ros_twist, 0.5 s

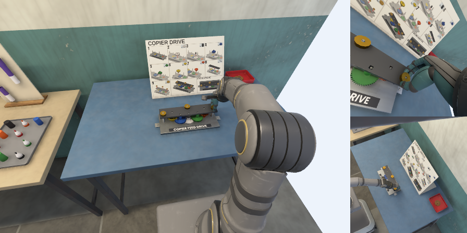R 515 -119 74, -1 1 -100, 96 -28 -2, 20, tips 12 23 104, 19 55 105, 5 55 105. Base. Head -9 47. Camera 18 146 573, 68 -11 -73, -16 -99 0

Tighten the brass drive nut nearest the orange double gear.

twist: {linear: {x: -0.002, y: 0.001, z: -0.003}, angular: {x: -0.01, y: 0.01, z: -1.88}}
gripper: {position: 0.005}
thumb: {thumb_x: 0.000, thumb_y: 0.000, thumb_z: 0.000}
index: {index_x: 0.000, index_y: 0.000, index_z: 0.000}
middle: {middle_x: 0.000, middle_y: 0.000, middle_z: 0.000}
cmd_vel: {linear: {x: 0.000, y: 0.000}, angular: {z: 0.000}}
head: {pan: 0.00, tilt: 0.00}
